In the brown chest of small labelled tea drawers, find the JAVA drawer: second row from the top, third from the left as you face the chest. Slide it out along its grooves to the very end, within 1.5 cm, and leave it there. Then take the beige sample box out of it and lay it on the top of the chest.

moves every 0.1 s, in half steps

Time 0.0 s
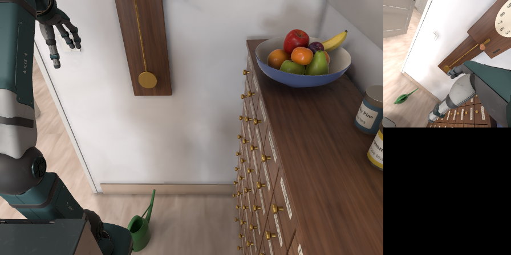C539 R414575426500600500504500600096t515488623i521606624m504606625e415591341

Rt500501500i500499500m500499500
R511506504499500498500
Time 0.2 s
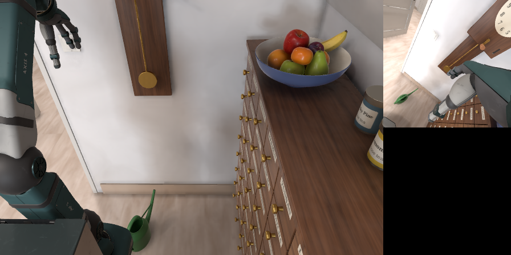C539 R414575426500600500504500600096t515489623i521605625m504606625e415591341

R527518509495502494500t500502501i500498501m500497500
R549532515493504490500
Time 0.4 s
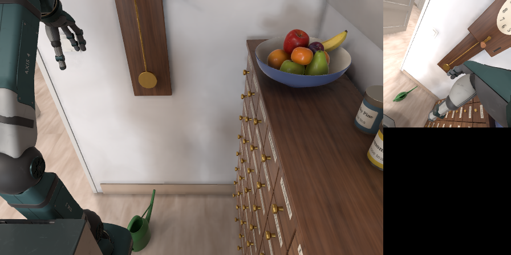C539 R417577427502600498505502600096t515489623i521604625m504605625e414591341

R570546519492504486500t500503501i500498501m500499500
R585556523491502482500t500505501i500496501
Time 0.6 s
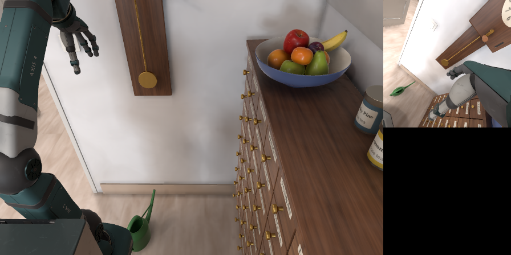C539 R424582429506600495506505600096t515491624i521603625m504604625e413591341

R594564524491500482500t500509502i500494501m500498500
R598568523491500482500t500504500i500496500m500495500
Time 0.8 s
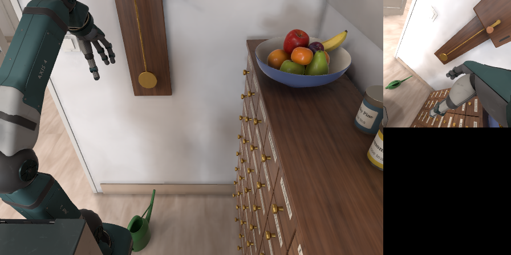C539 R436590432514599490507509599089t515496625i521598626m504603625e411591341

R600570519493498480500t500502499i500497499m500495500
R599572514494496479500t500502499i500497499m500495500
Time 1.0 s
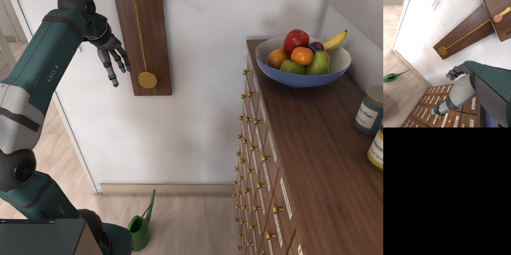C539 R446598434521597488506511599085t515497624i521596625m504599625e409591342

R599574510497494480500t500501500i500499500m500499500
R597576508497492477500t500510501i500494501m500495500
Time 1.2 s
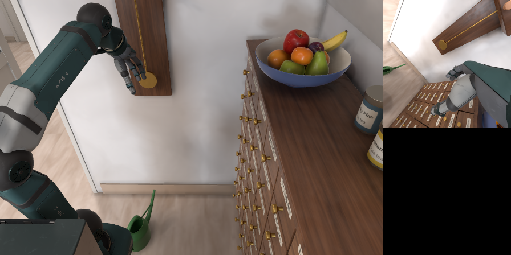C539 R457606436528595487505512599083t515499624i521595625m504598625e408591343

R596576507499492476500t500505500i500495500m500495500
R592576505499492476500m500495500
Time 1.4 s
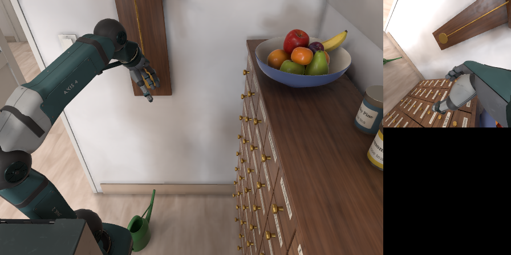C539 R465613437535593487503512599074t515504625i521591626m504594625e407591343

R591578503501490474500t500502499i500497499m500495500
R590580502501490472500t500503500i500496500m500495500
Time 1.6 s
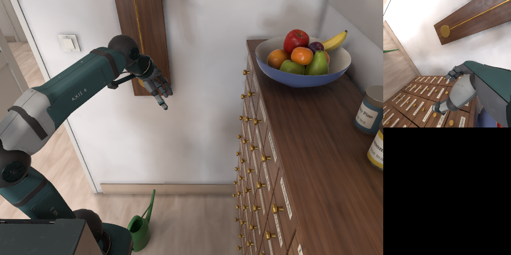C539 R477623437546588489500512599070t515505624i521589625m504591625e406591344

R588580500501490472500t500504500i500495500m500495500
R588580500500490470500t500505500i500495500m500495500
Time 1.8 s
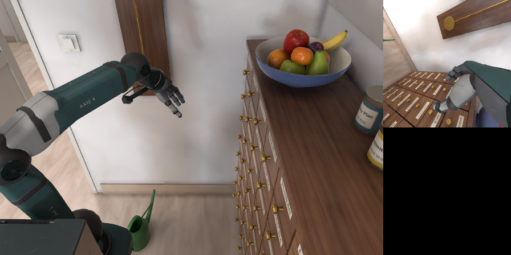C539 R487632438555583490498513599065t515507624i521586625m504588625e406591346

R588582500500490470500t500505500i500496500m500495500
R584582498498492468500t500505500i500496500m500495500
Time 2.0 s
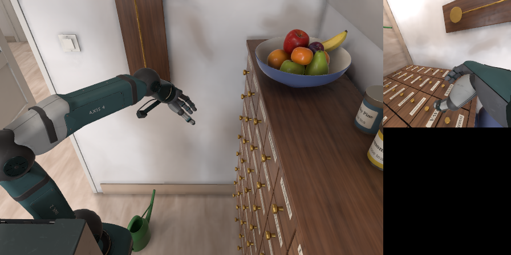C539 R496641438564577492496514599059t515510624i521583625m504585625e407591348

R583582497498492468500t500501500i500499500m500499500
R584582498497492467500t500509500i500493500m500497500
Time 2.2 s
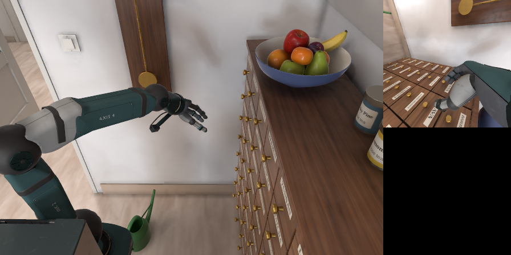C539 R506649438572569493495515599056t515512624i521582625m504583625e409590351

R584584498496490465500t500504500i500495500m500495500
R583584499495492464500t500504500i500495500
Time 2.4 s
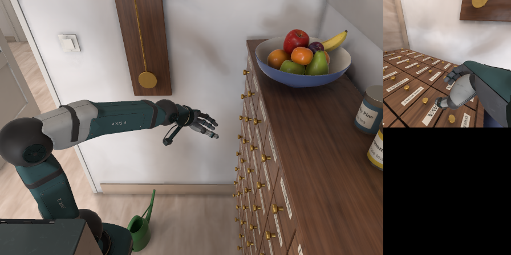C539 R515658438581559494494518598047t515516624i521577625m504580625e414590356

R582584498495492464500t500503500i500497500m500495500
R579580497493494465500t500501500i500499500m500499500
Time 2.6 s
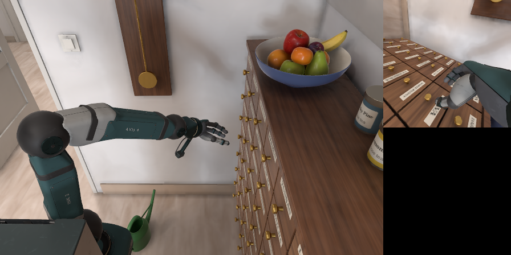C539 R522665438586550495494520598045t515517624i521576625m504578625e420590362

R572574498493494468500t500509499i500494499m500497499
R557560499493496475500t500499500i500499500m500499500
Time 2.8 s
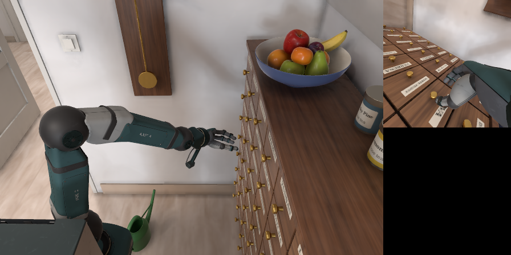C539 R532674437593538496495525597038t515521624i521573625m504576625e428591368

R540542500497498482500t500507499i500495500m500497500
R524524499497498490500t500498500i500502500
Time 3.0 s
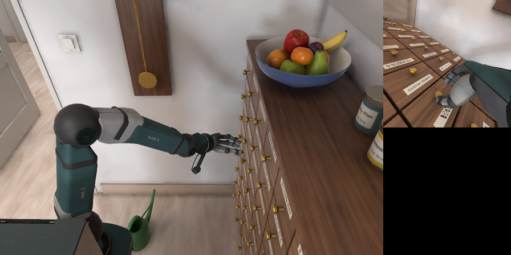C539 R536678437594533496495526596036t515522624i521572625m504575625e434593372

Ri500502500
hold
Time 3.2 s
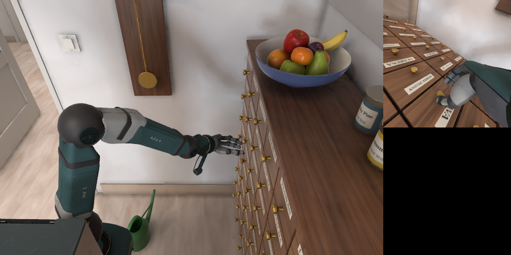C539 R536678437595532496495527596039t515521624i521574625m504574625e435593373

R500498500502500499500
R500500500
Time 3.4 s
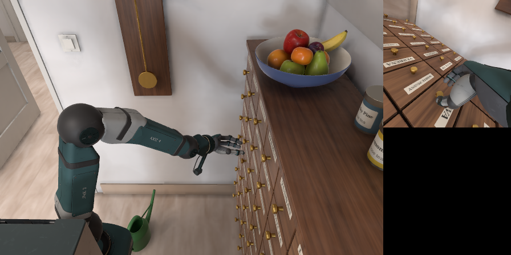C539 R536678437595531496496526596039t515520624i521574625m504574625e435593373

hold
Rm500499500
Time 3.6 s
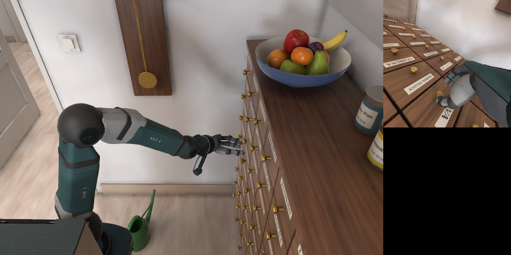C539 R536678437595531496496526596039t515520624i521574625m504574625e435594373

R511500501499500498500t500502500i500499500
R527500502496500498500t500508499i500496499m500498499
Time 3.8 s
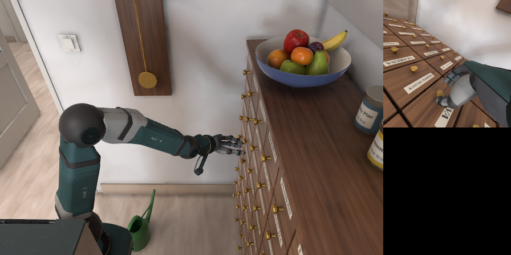C539 R537678437595531496496527596039t515520624i521574625m504573625e436594373

R537500502495502496500t500503500i500498500m500499500
R541502501t501510498i500493499m500496499
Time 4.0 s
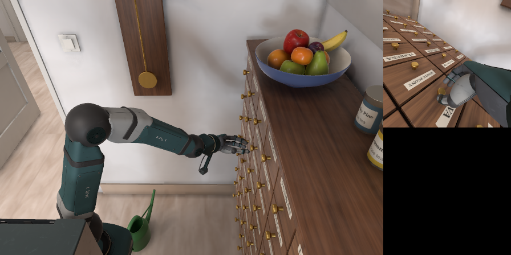C539 R542678438595529494497529596032t515525624i521572625m504572625e438595374

R538502501499502498500t500500501i500500501m500500501
R533500500499502498500t500507499i500496500m500498500
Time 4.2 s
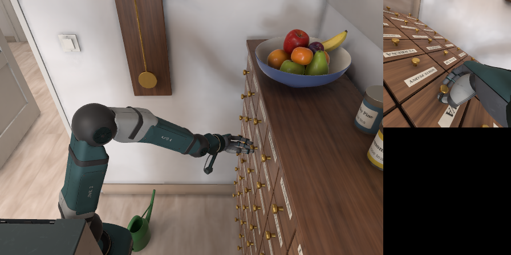C539 R546678438595529493498529596027t516528623i521569625m504571625e441596376

R520498500t500499501i500500501m500500501
Rt500496501i500501500m500499500
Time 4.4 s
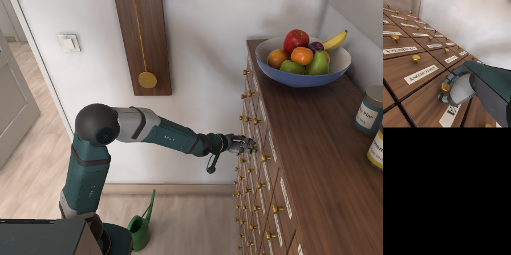C539 R548678438596528493499530595026t516529624i521569625m504571625e443596376

R502500499500500500500
Rt500503500i500495500m500495500
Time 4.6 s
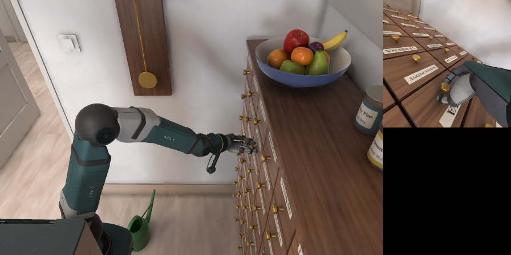C539 R548678438596528492499530595030t515525624i521570625m504570625e443596376

Rt500505500i500496500
Ri500496500m500495500
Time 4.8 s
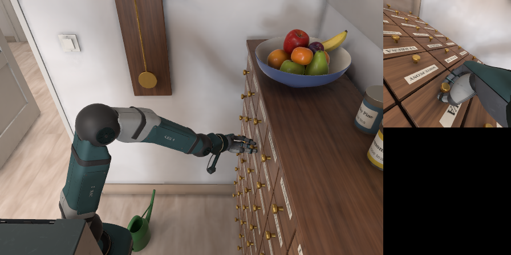C539 R548678438596528492499530595023t516529624i521567625m504566625e443596376

Rt500504500i500501500m500495500
Rm500495500
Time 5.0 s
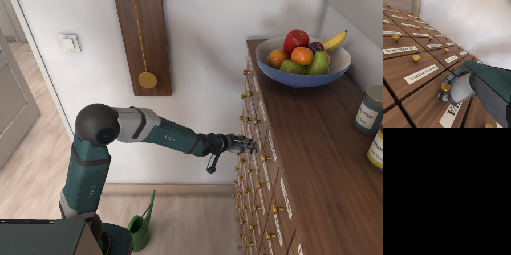C539 R548678438596528492499530595020t516530624i521567625m504564625e443597376

Rt499503500m500495500
Rt499504500i500499500m500495500
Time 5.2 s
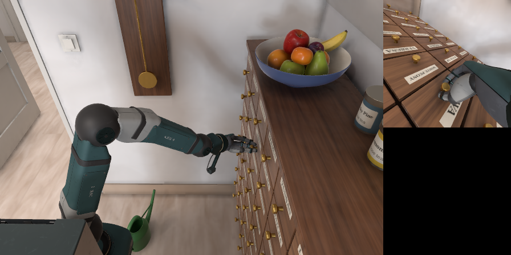C539 R548678438596528492499530595017t516532624i521568625m504561625e443596376

Ri500499500m500495500
Rt500504500m500495500
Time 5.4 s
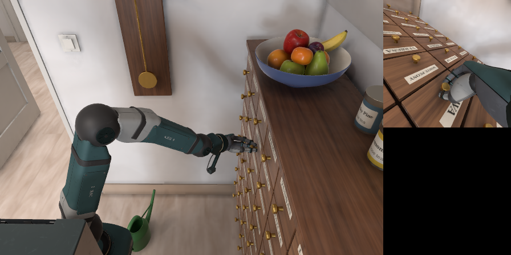C539 R548678438596528492499530595014t515534625i521568626m504558626e443596376

Rt500499500m500494500
Rm500494500
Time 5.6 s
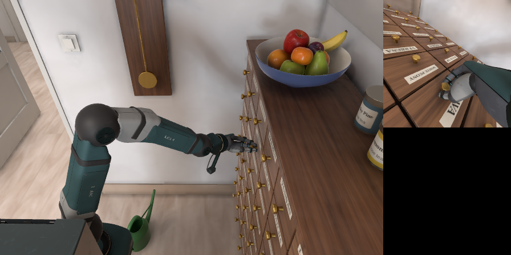C539 R548678438596528492499530595013t515533625i521568626m504556626e443596376

Rt501507498i500495499m500498498
Rt502519494i500489497m500495496
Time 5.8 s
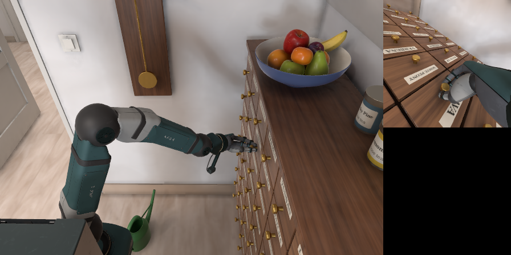C539 R548678438596528493499530595013t515533625i521567625m504555626e443596376

Rt503528489i499483495m501492495
Rt503528488i499482494m501490495
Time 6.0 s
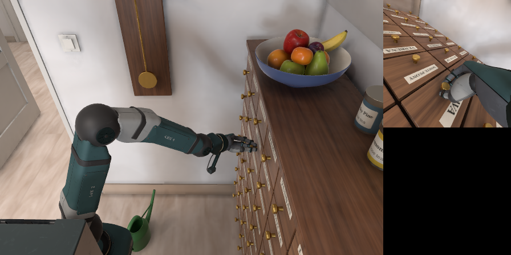C539 R549678438596528493499530595008t515537624i521565625m504555625e443596376

hold
hold
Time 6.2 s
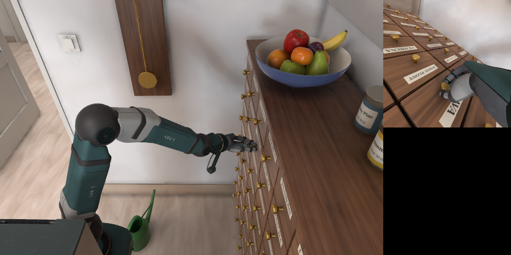C539 R549678438596528493499530595008t515537624i521564625m505554625e443596376

R480502497501500504500
R459500499502498506500
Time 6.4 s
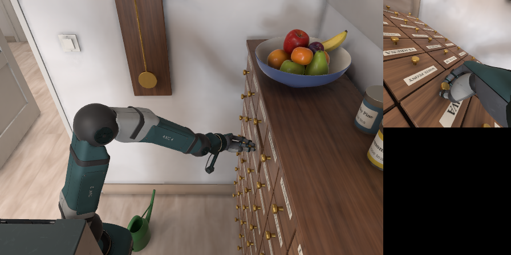C539 R547678438595529493498529596008t515537624i521564625m505554624e442596376

R439500499502496509500
R426500499502496509500
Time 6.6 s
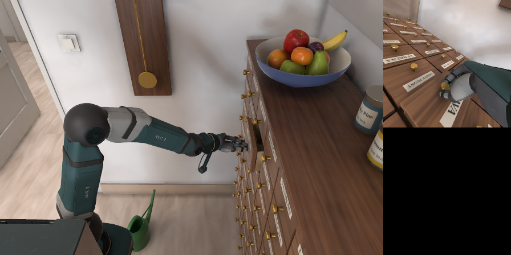C539 R540678438595531495496529596007t515537624i522564625m505554624e438594374

R416500499501494512500m500493497
R412500500503494513500
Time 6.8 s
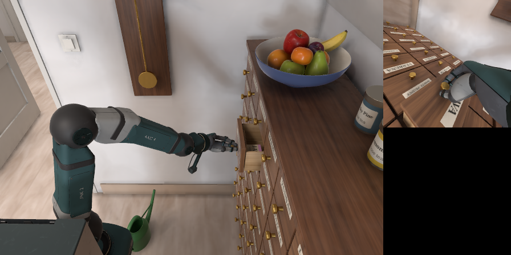C539 R529678439593536498491527596007t514537624i522564625m504554624e432592371

R412498500503494513500
R414498500501492512500
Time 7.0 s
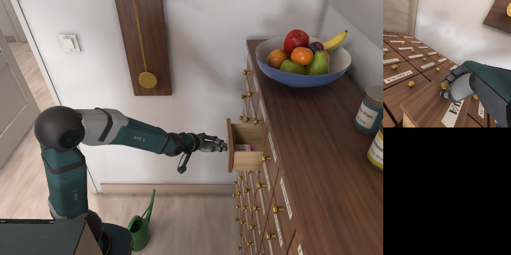C539 R519678439592540501487526596006t514538623i522565625m504553624e426591367

R419498499501492512500
R427498500501494512500t504524489i499482493
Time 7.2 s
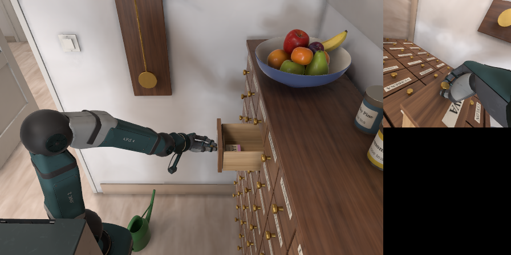C539 R510678439590543504484525595006t515539623i522566626m504554623e421590363

R440500501500494510500i499481492m500495499
R452500499500496510500
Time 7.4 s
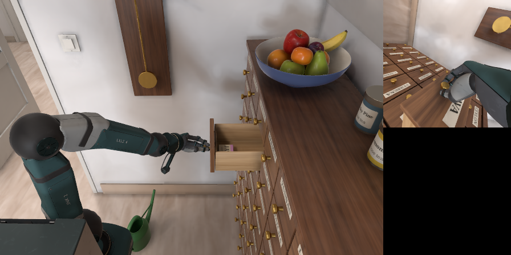C539 R506678439590544506481525595006t515539623i522566626m504553623e418590360

R462500499500496507500
R472500499501498504500
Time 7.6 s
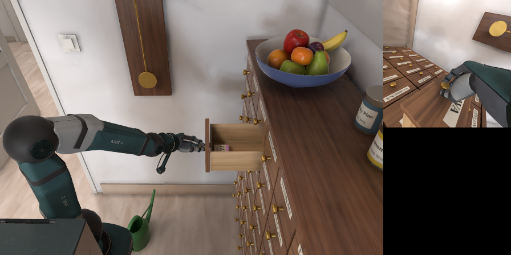C539 R501678440588546508479524595006t514539623i523566626m503553623e415590358

R484500499501500504500
hold
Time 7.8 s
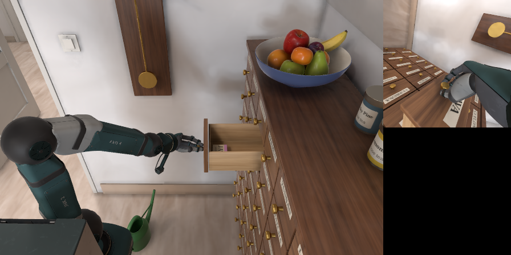C539 R500678440588547508479524595006t514539623i523566625m503553623e415590357

hold
R494500499t503518493i498484495m501497499
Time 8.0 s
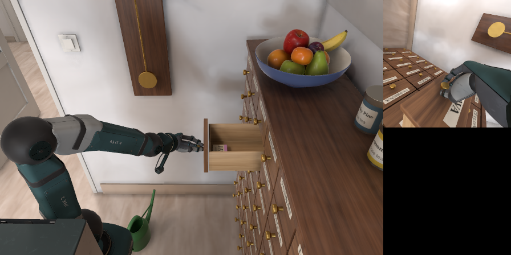C539 R500678440588547508478523595006t514539623i523566625m503553624e415590357

R492500499500500503500t501506498i499495499m500499500
Rt500499500i500501500m500501500
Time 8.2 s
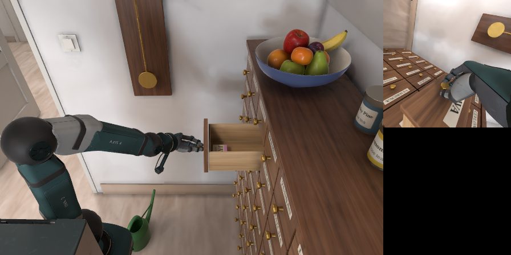C539 R500678440588547508478523595008t514537624i523566626m503553624e415590357

R492500499t500498500i500503500m500503500
R492498499t501497500i500505500m500505500
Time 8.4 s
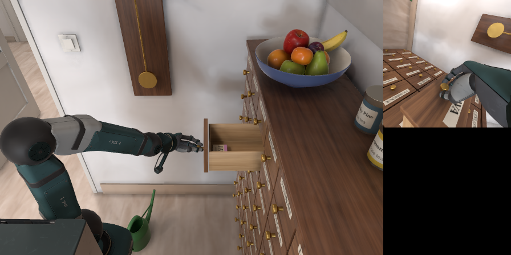C539 R499678440587548509478523595013t513535624i523568626m503556625e414590357

R492500499500498500500t502486500i500513500m500516500
R492500499t502484500i499508500m501516500
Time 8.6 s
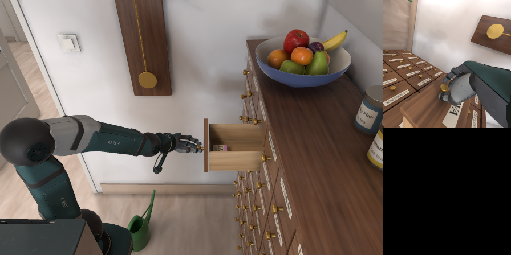C539 R498678440587548509477523595028t514527624i523576626m503565625e414590356

R494496499t502486500i499501500m501517499
R494480502500502507500t501496500i499495500m501506500
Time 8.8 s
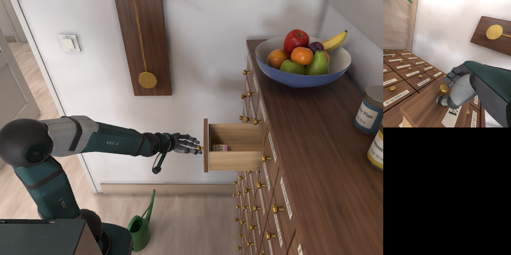C539 R497677440587548509477523595042t515519624i522576626m504575624e413590356

R491464505501506514500t500501500m501500500
R488444507504510522500m500497501
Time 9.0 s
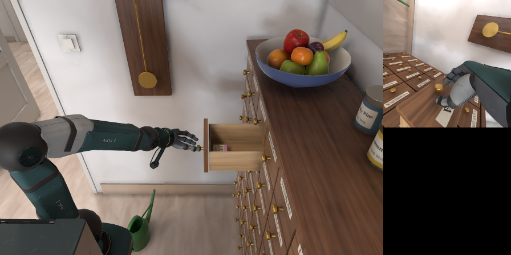C539 R496674440585552508478522595039t516520624i522573626m504575625e411590353

R489430509506516528500
R500416507508526537500m500499500
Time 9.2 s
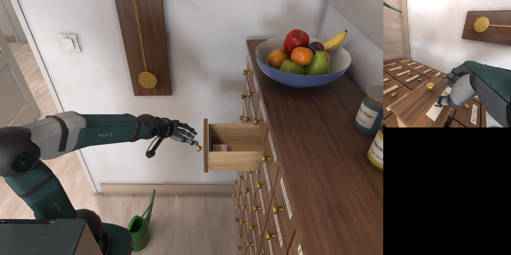C539 R494665441577564503483516597037t515521624i522572626m504573625e409590350

R512408506510536543500m500499500
R531420504513544546500
